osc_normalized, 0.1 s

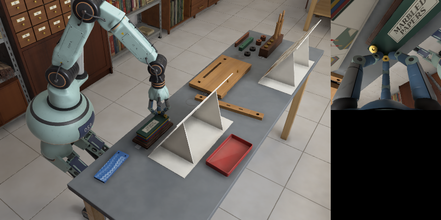R 403 68 75, 1 0 -100, -100 10 -1, 15, tips 0 -15 147, 13 7 146, -13 8 146. Base. Camera 812 -952 1004, -27 72 -64, 94 34 -1

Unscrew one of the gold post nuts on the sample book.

[-0.001, -0.001, 0.018, 0.000, 0.000, -0.341, 0.70, 0.000, -0.007, 0.000, 0.007, 0.004, 0.000, 0.000, 0.000, 0.000, 0.000, 0.000, 0.000]
